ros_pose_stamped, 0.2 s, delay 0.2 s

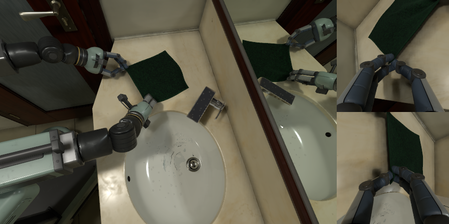R 548 -374 833, 68 23 -69, 72 -36 59, 0, tips 0 -5 146, 12 4 147, -12 4 147. L 616 -207 829, 58 -49 -65, -81 -25 -54, 0, tips 0 4 145, 12 -5 147, -12 2 145. Camera 346 -554 1451, 32 14 -94, 54 -84 6
right_pose: {position: {x: 0.5476, y: -0.3738, z: 0.8327}, orientation: {x: 0.737, y: 0.551, z: 0.372, w: 0.121}}
right_gripper: {position: 0.0000}
right_thumb: {thumb_x: 0.0000, thumb_y: -0.0053, thumb_z: 0.1456}
right_index: {index_x: 0.0115, index_y: 0.0036, index_z: 0.1471}
right_middle: {middle_x: -0.0115, middle_y: 0.0039, middle_z: 0.1471}
left_pose: {position: {x: 0.6159, y: -0.2070, z: 0.8294}, orientation: {x: -0.669, y: 0.613, z: -0.420, w: 0.017}}
left_gripper: {position: 0.0000}
left_thumb: {thumb_x: 0.0000, thumb_y: 0.0036, thumb_z: 0.1454}
left_index: {index_x: 0.0115, index_y: -0.0055, index_z: 0.1474}
left_middle: {middle_x: -0.0115, middle_y: 0.0019, middle_z: 0.1451}

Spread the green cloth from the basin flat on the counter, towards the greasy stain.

right_pose: {position: {x: 0.5497, y: -0.3750, z: 0.8347}, orientation: {x: 0.737, y: 0.551, z: 0.372, w: 0.121}}
right_thumb: {thumb_x: 0.0000, thumb_y: 0.0147, thumb_z: 0.1336}
right_index: {index_x: 0.0115, index_y: -0.0124, index_z: 0.1381}
right_middle: {middle_x: -0.0115, middle_y: -0.0121, middle_z: 0.1381}
left_pose: {position: {x: 0.6179, y: -0.2068, z: 0.8314}, orientation: {x: -0.669, y: 0.613, z: -0.420, w: 0.017}}
left_thumb: {thumb_x: 0.0000, thumb_y: -0.0164, thumb_z: 0.1334}
left_index: {index_x: 0.0115, index_y: 0.0125, index_z: 0.1374}
left_middle: {middle_x: -0.0115, middle_y: 0.0129, middle_z: 0.1381}
